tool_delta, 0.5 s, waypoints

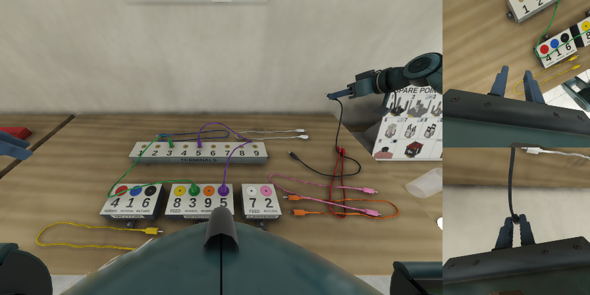R 427 261 528, -34 65 68, -90 -1 -44, 14. L -419 222 212, 22 94 25, 75 0 -66, 30. Base. Head 0 46. Camera 433, 0 72 70, 100 0 0

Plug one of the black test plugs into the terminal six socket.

R477421484529499525486 L500500500 B500500500 E501500
